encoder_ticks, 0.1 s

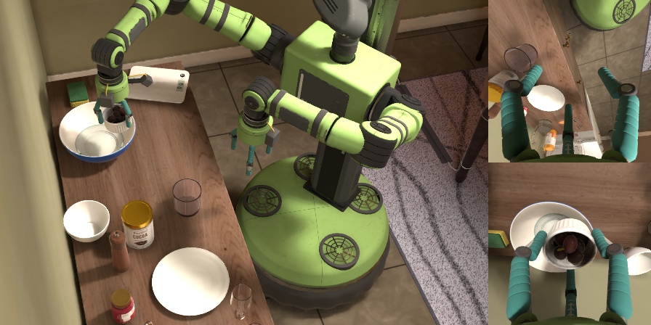R joints -39 122 35 82 116 -86 11, 475 -428 160, -1 1 -100, 0 100 1, 75. L joints 119 11 -91 95 -62 90 -34, 393 -35 215, 1 -3 -100, -89 46 -2, 90. Torso joints 460. Camera 1333 575 1560, -53 -35 -77, -61 79 6
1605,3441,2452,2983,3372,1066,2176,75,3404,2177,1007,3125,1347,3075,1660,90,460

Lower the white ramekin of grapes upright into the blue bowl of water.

1529,3462,2456,2825,3380,1071,2050,66,3404,2178,1007,3125,1347,3075,1661,90,460
